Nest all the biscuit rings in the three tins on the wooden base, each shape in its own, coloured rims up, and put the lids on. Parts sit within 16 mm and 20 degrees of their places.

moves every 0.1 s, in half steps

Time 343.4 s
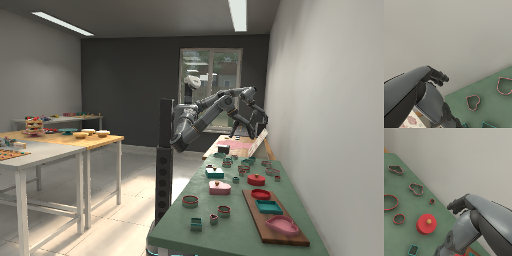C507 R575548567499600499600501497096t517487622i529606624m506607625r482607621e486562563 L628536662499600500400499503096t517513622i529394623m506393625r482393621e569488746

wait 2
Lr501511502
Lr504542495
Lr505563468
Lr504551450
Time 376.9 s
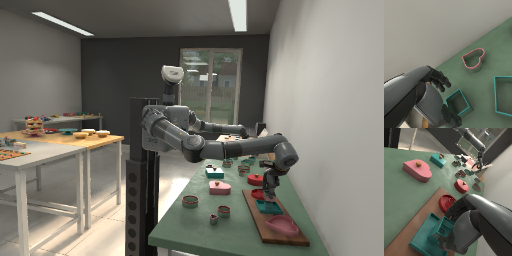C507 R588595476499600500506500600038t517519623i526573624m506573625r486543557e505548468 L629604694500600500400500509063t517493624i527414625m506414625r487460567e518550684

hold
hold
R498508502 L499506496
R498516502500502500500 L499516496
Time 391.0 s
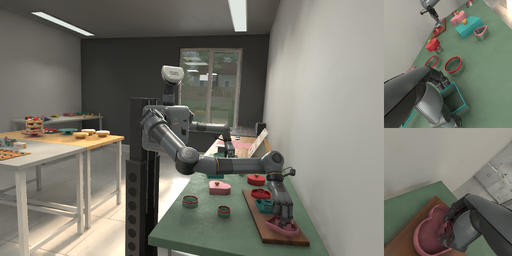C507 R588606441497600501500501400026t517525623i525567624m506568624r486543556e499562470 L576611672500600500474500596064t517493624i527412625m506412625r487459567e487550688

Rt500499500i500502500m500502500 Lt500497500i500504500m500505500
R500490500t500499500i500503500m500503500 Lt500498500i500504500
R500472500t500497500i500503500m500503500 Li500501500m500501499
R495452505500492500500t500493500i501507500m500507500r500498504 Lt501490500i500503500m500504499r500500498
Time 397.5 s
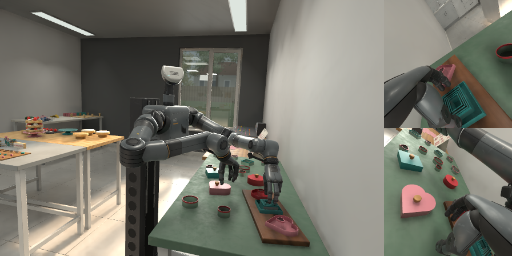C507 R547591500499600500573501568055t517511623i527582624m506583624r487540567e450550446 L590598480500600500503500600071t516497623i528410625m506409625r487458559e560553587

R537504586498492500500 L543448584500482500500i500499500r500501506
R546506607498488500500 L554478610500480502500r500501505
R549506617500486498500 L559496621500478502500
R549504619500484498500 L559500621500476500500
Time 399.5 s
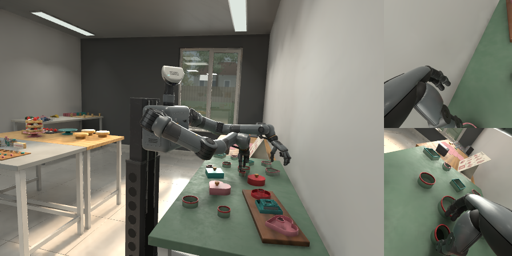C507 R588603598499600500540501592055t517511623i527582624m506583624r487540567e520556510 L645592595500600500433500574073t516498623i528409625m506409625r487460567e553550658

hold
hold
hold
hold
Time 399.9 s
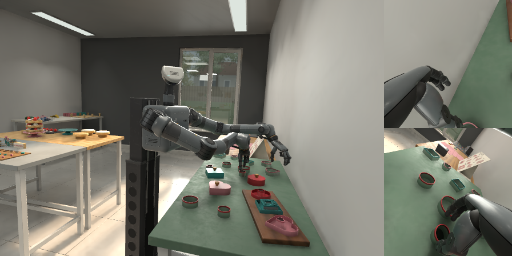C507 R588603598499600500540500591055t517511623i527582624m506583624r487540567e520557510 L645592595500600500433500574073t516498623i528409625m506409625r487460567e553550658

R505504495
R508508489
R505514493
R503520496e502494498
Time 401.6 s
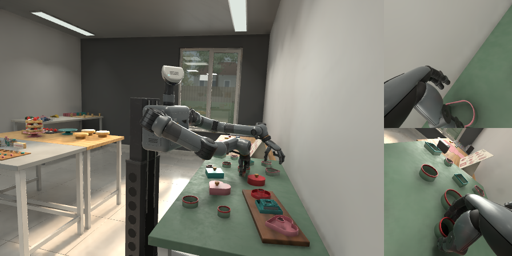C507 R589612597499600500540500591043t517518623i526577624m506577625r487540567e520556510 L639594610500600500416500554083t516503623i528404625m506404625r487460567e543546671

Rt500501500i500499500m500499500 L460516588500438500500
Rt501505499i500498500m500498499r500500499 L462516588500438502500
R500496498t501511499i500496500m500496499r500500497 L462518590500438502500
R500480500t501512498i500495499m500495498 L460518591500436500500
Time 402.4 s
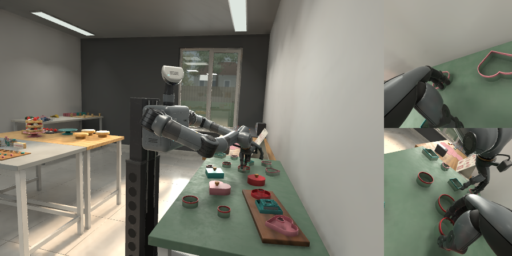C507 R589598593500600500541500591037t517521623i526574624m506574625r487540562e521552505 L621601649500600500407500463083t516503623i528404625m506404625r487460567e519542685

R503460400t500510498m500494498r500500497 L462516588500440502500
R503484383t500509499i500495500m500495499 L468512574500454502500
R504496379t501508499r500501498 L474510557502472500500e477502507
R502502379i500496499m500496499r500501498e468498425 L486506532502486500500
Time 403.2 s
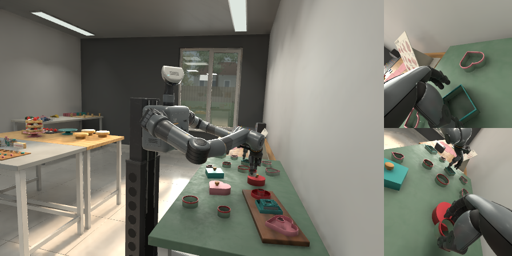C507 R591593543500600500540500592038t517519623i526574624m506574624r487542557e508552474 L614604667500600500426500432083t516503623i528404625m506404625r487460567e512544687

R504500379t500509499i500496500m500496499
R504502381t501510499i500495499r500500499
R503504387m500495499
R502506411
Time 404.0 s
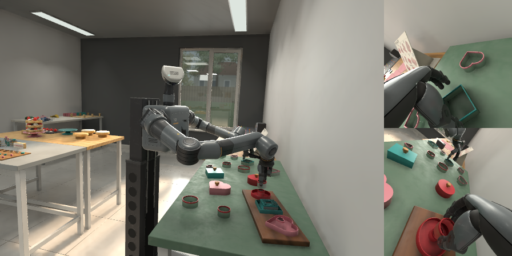C507 R591594509499600500540500592038t517520624i526574625m506574624r487542557e499550463 L614604667500600500426500432083t516503623i528404625m506404625r487460567e512544687

Rt500505499
Ri500498499r500500502
hold
R498506502t501507499i500497500m500497500 L500508498
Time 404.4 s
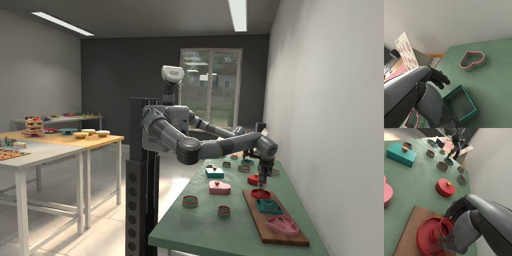C507 R591595509499600500541501591038t517519623i526574624m506574624r487542559e500549464 L614604667500600500426500432083t516503623i528404625m506404625r487460567e512544687

R497516504502500500500t501510499i500495500m500496500 L501516494
R500524502t501511498m500495499r500500499 L501526496
R500528500r500500498 L500530498
R500532500t500508499i500496499 L500526498
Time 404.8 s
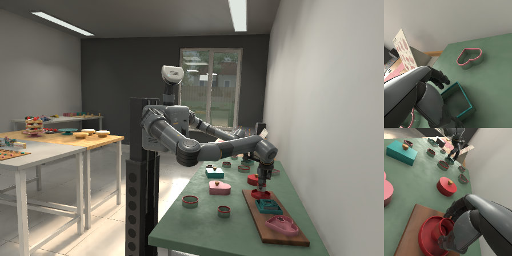C507 R591599509498600500541500591037t517520623i526574625m506575625r487542558e499552464 L614609666500600500426500432083t516503623i528404625m506404625r487460567e513546687

R500534500t500506499m500496499 L500516500
R498530500t500505499i500497499m500497499r500500501 L498508500
R498520500
R500508500r500500502 L500500500
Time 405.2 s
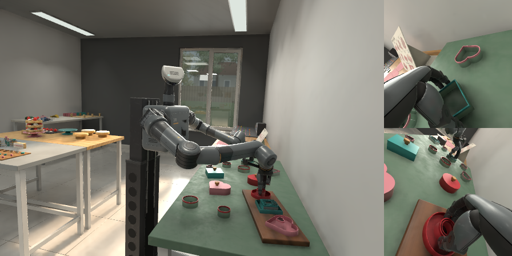C507 R591606509498600500541500591038t516519623i526574624m506574625r487542558e499554465 L614611666500600500426500432083t516503623i528404625m506404625r487460567e513547686

Rt501509499i500496500m500496499r500500501
Rt501511499i500495500m500495499r500500499
hold
Rt501508499i500496499m500496499 Lt500496501i500501500m500502500
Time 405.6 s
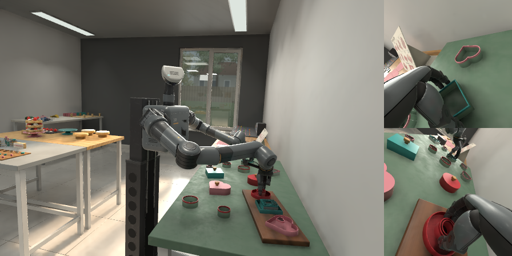C507 R591606509498600500541500591038t516520624i526574625m506574625r487542558e499554466 L614611666500600500426500432083t516503623i528404625m506404625r487460567e513547686

Rt500502500i500499500m500499500r500500501 Lt500494501i500504500m500504500
Rt500499500i500501500m500501500 Lt500495500m500504500
Rt500498500i500501500m500501500 Li500504500m500505500
R500498500t500498500i500502500m500502500 Lt500498500i500504500m500505500
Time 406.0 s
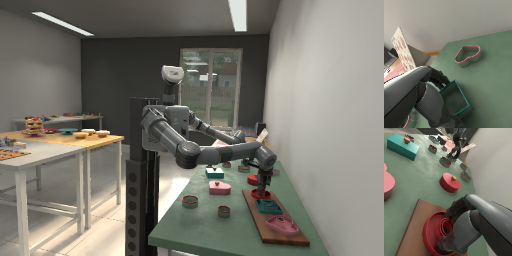C507 R591606509499600500541500591041t516518624i526575625m506576625r487542559e499554466 L614611666500600500426500432073t517498624i528408625m506408625r487460567e513547686

R500482500t500498500i500503500m500502500 Lt500497500
R499462496t500495500i501506500m500505500r500499501 L498500500500502500500t500495500i500501500m500502500
R495438477500504500500t500494500i501506500m500506500r500499504 Lt501487500i500504500m500505499r500500498
R488426454500508500500r500499505 L500496500t501480499i499508500m500509498r500500497
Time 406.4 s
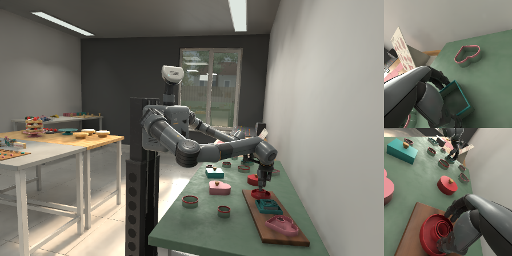C507 R591598507499600500542500591050t516514624i527581625m506581625r487541560e498551463 L614611666500600500426500433068t517495624i527410625m506411625r487460566e513547686

R480444421500512500500t501497500r500499505 L500480500t501480499i499509500
R474474394500514500500r500499504e453476457 L499458496t501482499i499510500m500510499r500500497
R469492381500516500500e449484461 L499432480500502500500t501486500i500507500m500508500r500500497
R470498379498516500500e452492469 L500416458500506500500t501488500i500506500m500507500r500500497
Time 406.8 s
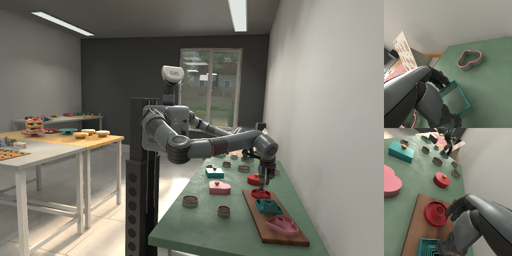C507 R586590486499600500551500586055t517511624i527582625m506583625r487540566e489547455 L614603665500600500425500433067t517495624i527411625m506411624r487460562e512545687

R470500379498514500500r500500501e457490474 L498434423500512500500t500490500i500505500m500506500r500500497e527472497
R472500379500516502500e462486479 L498466393500514502500t500492500i500504500m500505500r500500497e544478490
R472502379500516502500e468488484 L498488379500516502500e555488481
R472502379500516500500e474490486 L498496375500516500500t501493500r500499498
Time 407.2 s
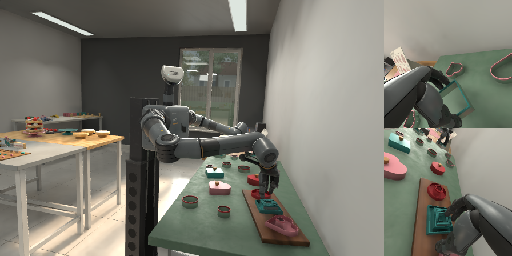C507 R579590460499600500561501579055t517511624i527582625m506583625r487540567e480544450 L613594644500600500419500441068t516495624i527411625m506411625r487460559e521540685

R472500379500516500500e481488489 L496500374500516500500i500503500
R472500379500516500500e491486493 L494498374500516500500t501493500m500504499r500498500
R471500381498516500500 L492498374498514500500t500494500
R473502387498514502500 L492500374498516500500
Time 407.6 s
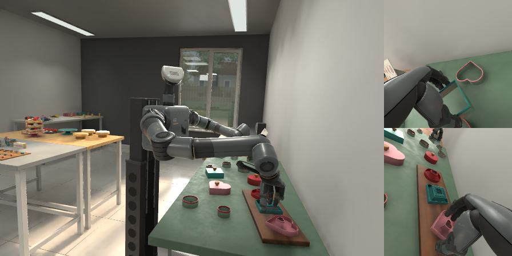C507 R573590434500600500570500571055t517511624i527582625m506583625r487540567e477542448 L612594616500600501413500451068t517496623i527411625m506411624r487458558e535546676

R480504411500510502500 L490500376498516500500t500495500i500502500m500503500r500500501
R486506438500506500500 L488500375498516500500m500502500r500501502
R492504467 L488500375500516500500i500501500
R497500490 L488498377500516500500t500496500r500501502
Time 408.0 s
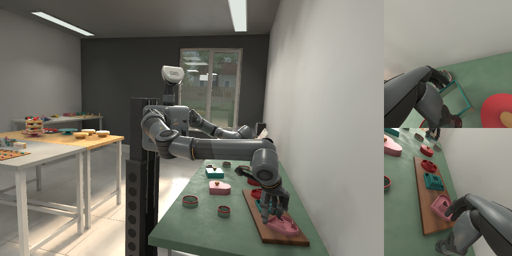C507 R569591419500600501574500568055t517511624i527582625m506583625r487540567e482540449 L610594589500600501408500462069t517496623i527411624m506411624r487459560e548558660

R498500500498500502500 L486498377498514500500e546524413
L482500377498514502500m500502500r500500502e542518411
L480500376498516500500e537516406
R500500500 L480500376500516500500t500497500e529512405
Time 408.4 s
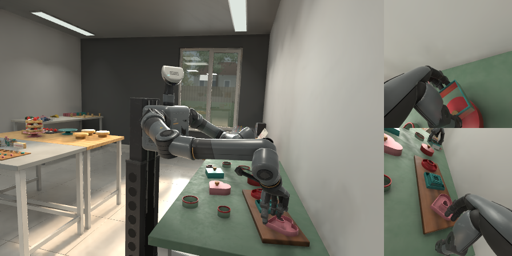C507 R569591419499600500574501568055t517511624i527582625m506583625r487540567e481540449 L607594561500600500404500472069t517496623i527411624m506411624r487459562e557562640

L478498376500516500500r500500501e525506402
L478500378498516500500e519500404
L476500378498516500500i500501500r500500501e513496403
L474498378498516500500m500501500e505492400
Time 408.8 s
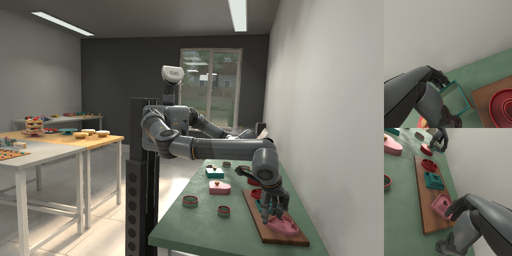C507 R569591419499600500574501568055t517511624i527582625m506583625r487540567e482540449 L603594534500600501401500484069t517497623i527411624m506411624r487459563e562562618

L472500379498514500500r500501501e499488401
L472500379498514500500e493484402
L470500379498516500500t500498500r500500501e487480401
L467498381498516500500e479478400
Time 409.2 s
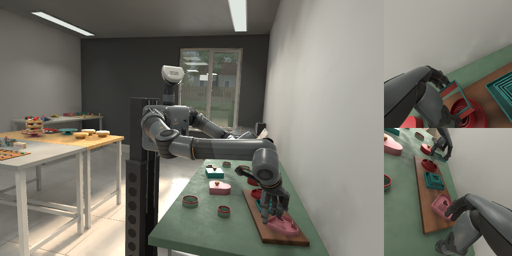C507 R569591419499600500574501568055t517511624i527582625m506583625r487540567e482540449 L597594507500600500400500495069t517496623i527410624m506411624r487460564e561559596

L467500383498516500500r500500501e473472402
L469502387498514500500
L476504406498512500500
L483506433
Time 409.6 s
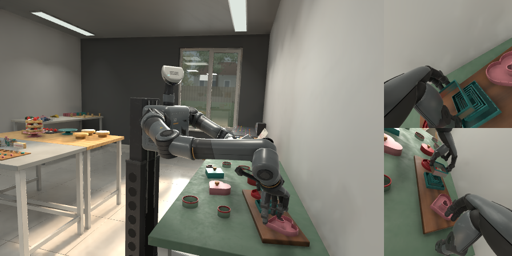C507 R569591419499600500574501568055t517511624i527582625m506583625r487540567e482540449 L590594483500600501400500506070t517497623i527410624m506411624r487460565e553552575

L492506467498502500500
L499502492
hold
hold
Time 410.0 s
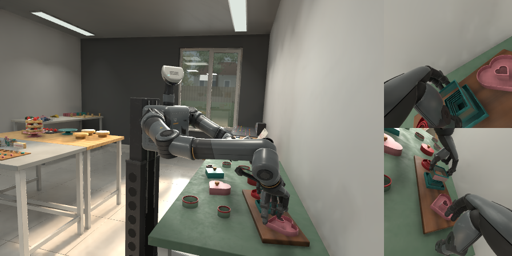C507 R569591419499600500574501568055t517511624i527582625m506583625r487540567e482540449 L589595479500600500400500507070t517497623i527410624m506411624r487460565e550551571

hold
hold
L500504498
L503510496
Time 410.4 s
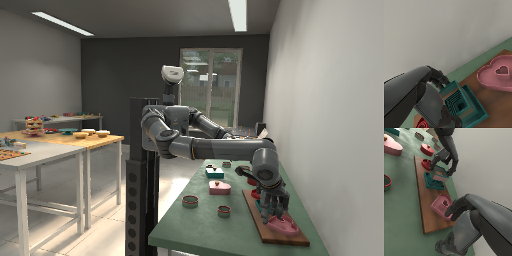C507 R569591419499600500574501568055t517511624i527582625m506583625r487540567e482540449 L589595479500600500400500507070t517497623i527410624m506411624r487460565e550551571

L501510496
L500510498
L498518498
L500528500
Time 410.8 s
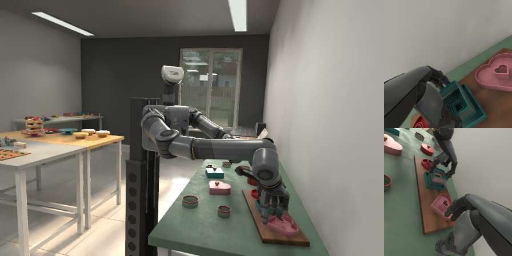C507 R569591419499600500574501568055t517511624i527582625m506583625r487540567e482540449 L589598478500600500400500507070t517497623i527410624m506411624r487460565e549552570

L500534502
L500532502
L500522502
L500514500
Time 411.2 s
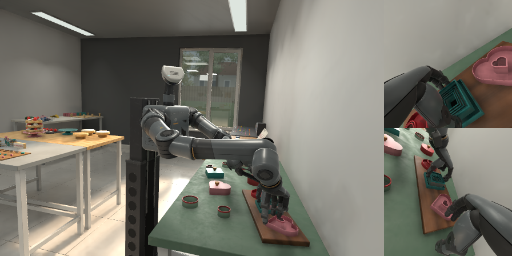C507 R569591419499600500574501568055t517511624i527582625m506583625r487540567e482540449 L589605478500600500400500507070t517497623i527410624m506411624r487460565e548554570

hold
L500502500
hold
hold
Li500500501
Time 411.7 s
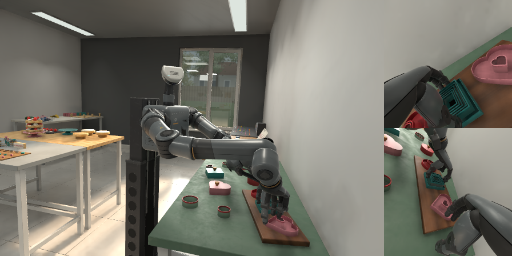C507 R569591419499600500574501568055t517511624i527582625m506583625r487540567e482540449 L589606478500600500400500507070t517497623i527410624m506411624r487460565e547555570

Lt500499500i500500501m500501500
Lt500501500i500500499m500499500
Lt500502500i500499499m500498500
Re499482496 Lt500502500i500498499m500498500
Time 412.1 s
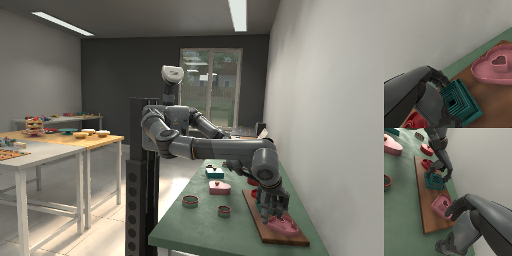C507 R569591419499600500574501568055t517511624i527582625m506583625r487540567e482540449 L589606478500600500400500507072t516498623i528410624m506410624r487460565e547555570

Re497468494 Lt500503500i500497500m500497500
Re499464494 Lt500506500i501494500m500493500r500500501
Re501466496 Lm500495500
Re502464498 Lt500502500r500500501
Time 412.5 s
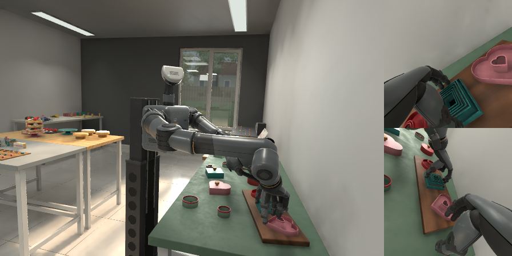C507 R569591419499600500574501568055t517511624i527582625m506583625r487540567e481533448 L589606478500600500400500507083t516503623i528404624m506404625r487460565e547555570

Re508468499 Li500499501r500500501
Re508468501
R498500500e508470501 Lr500500501
Re513468506 Li500501500
